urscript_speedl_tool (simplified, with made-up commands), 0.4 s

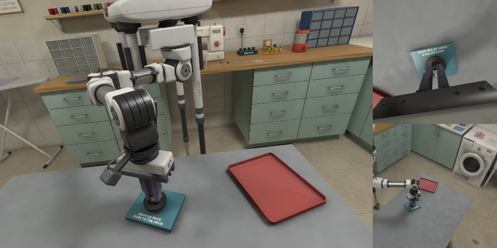R -114 368 326, -2 100 0, -95 -2 31, 13. Camera 1275, -5 49 87, 100 10 0

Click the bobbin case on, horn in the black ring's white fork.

speedl(in_tool([0.000, 0.000, 0.014, 0.00, 0.00, 0.00]), a=5)
rq_move(255)
